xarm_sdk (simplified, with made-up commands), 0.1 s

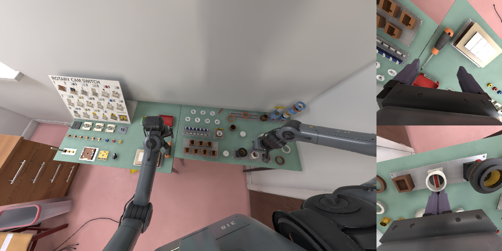R 235 -462 47, 0 0 -100, 43 90 0, 6. L 461 46 126, 0 0 -100, 0 100 0, 94. Base. Camera 215 -19 820, 37 -13 -92, -33 -94 0
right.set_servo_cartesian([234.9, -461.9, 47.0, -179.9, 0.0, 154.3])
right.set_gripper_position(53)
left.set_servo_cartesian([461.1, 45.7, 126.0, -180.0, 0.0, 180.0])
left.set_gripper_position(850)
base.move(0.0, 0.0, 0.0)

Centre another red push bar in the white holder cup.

right.set_servo_cartesian([235.1, -462.0, 47.1, -179.9, 0.0, 154.3])
right.set_gripper_position(189)
base.move(0.0, -0.1, 0.0)
